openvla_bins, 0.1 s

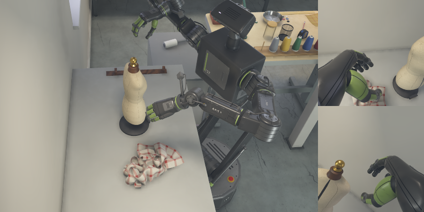R -80 -331 1632, -42 80 43, -79 -9 -61, 50, tips 15 15 124, 24 80 125, 6 79 125, -10 40 66, -22 39 59. L -9 14 1535, -24 20 95, 93 -24 29, 59, tips 15 -9 124, 21 -84 126, 4 -84 126, -13 -84 121, -28 -86 109. Base. Camera 1509, 4 -66 -75

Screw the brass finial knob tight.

128 128 128 128 127 129 131 128 128 128 128 128 128 128 128 128 128 128 128 128 128 128 128 128 128 128 128 128 158 128 128 128 128 128 128 128 128 128 128 128 128 128 128 128 128 128 128
